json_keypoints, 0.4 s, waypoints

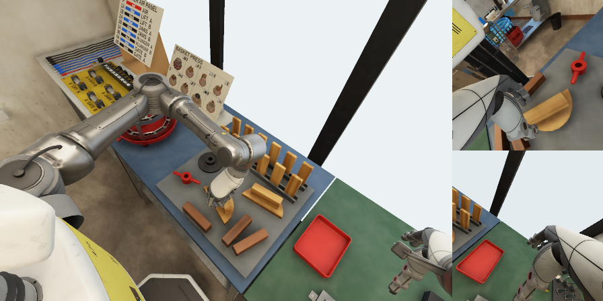R 558 -361 305, 0 0 -100, 100 0 0, 104, tips 9 -10 133, 25 112 135, 7 113 135, -11 113 131. L 471 68 111, 20 -5 -98, 96 -17 21, 49, tips 13 -18 134, 26 -83 136, 6 -84 135, -11 -43 71. Base. Camera 211 -175 782, 47 44 -77, 71 -70 3
{"right": {"points": [558.3, -360.9, 424.6, 496.2, -360.9, 304.8, 619.9, -360.9, 304.5], "thumb": [8.8, -10.0, 133.1], "index": [24.9, 112.2, 134.9], "middle": [6.5, 112.7, 135.3], "ring": [-11.4, 113.1, 131.3]}, "left": {"points": [446.6, 73.3, 228.1, 504.1, 61.9, 117.8, 437.7, 73.8, 103.6], "thumb": [13.3, -18.4, 133.9], "index": [25.7, -83.2, 135.8], "middle": [6.4, -83.8, 135.3], "ring": [-11.0, -43.3, 71.4]}, "base": [0.0, 0.0, 0.000]}

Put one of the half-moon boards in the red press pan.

{"right": {"points": [558.4, -361.2, 424.4, 496.3, -361.1, 304.6, 620.0, -361.1, 304.3]}, "left": {"points": [446.5, 73.5, 229.0, 495.0, 63.5, 116.9, 447.0, 72.1, 106.4], "thumb": [14.2, -34.5, 130.8], "index": [24.7, -74.4, 133.6], "middle": [6.4, -75.5, 133.1], "ring": [-11.2, -43.3, 68.2]}}
